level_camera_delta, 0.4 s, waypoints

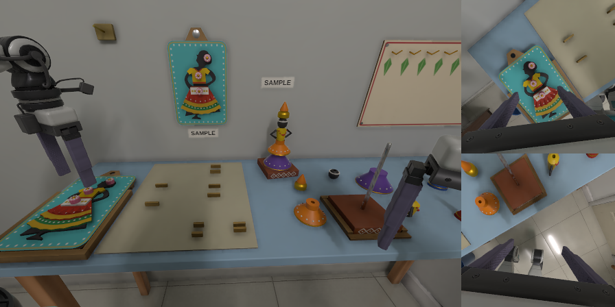R 294 240 152, 0 100 0, 81 0 -59, 128. L -382 243 377, 1 100 0, 90 -1 -44, 103. Base. Head 36 26. Camera 334, 0 44 90, 100 0 0

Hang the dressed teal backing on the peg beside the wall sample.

R500499500 L500512508500443500510 B500500500
